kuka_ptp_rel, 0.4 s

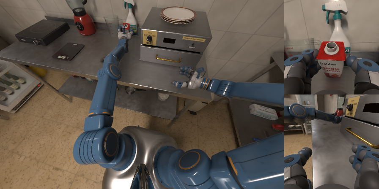R joints 39 25 26 122 69 53 -53, 457 -98 88, 33 92 -21, 94 -34 0, 85, tips 0 -55 116, 15 53 117, -15 53 117. L joints 17 76 17 26 -21 -23 72, 864 363 101, 97 20 13, 20 -98 -3, 47, tips 0 36 116, 16 -35 117, -15 -32 117. Torso joints 75. Camera 47 17 495, 51 13 -85, 25 -97 0

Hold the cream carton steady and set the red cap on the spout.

R: GRIP(85.9)
L: PTP_REL {A1 0.06, A2 -1.93, A3 -0.14, A4 2.78, A5 2.86, A6 0.46, A7 -2.40}
L: GRIP(32.2)
